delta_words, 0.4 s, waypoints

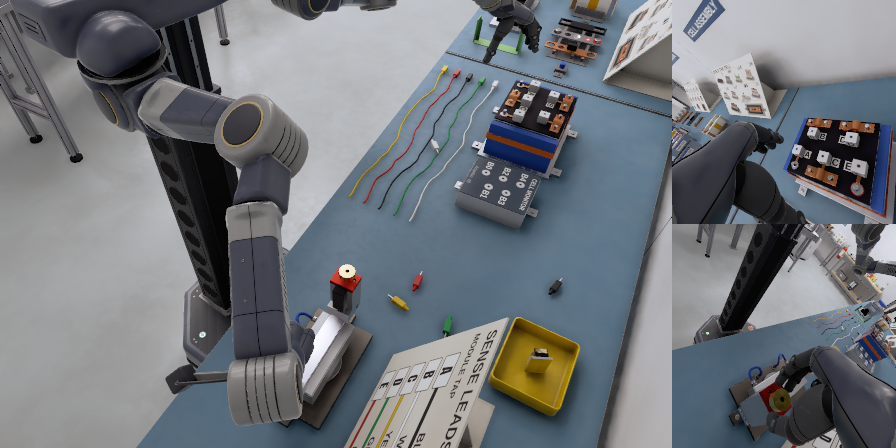R -89 730 333, 0 100 0, 0 0 100, 32, tips 15 23 125, 24 71 125, 6 70 125, -10 41 66, -21 39 60. L 392 670 1071, 7 100 -4, -95 6 -30, 96, tips 15 12 123, 21 -106 124, 4 -106 125, -13 -107 122, -28 -104 102. Base. Camera 902, 0 76 64, 100 1 0

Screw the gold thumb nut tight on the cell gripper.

R away 1 cw 1 close 11t500503500i500493500m500491500r500500500l500500500 L right 0 B500500500
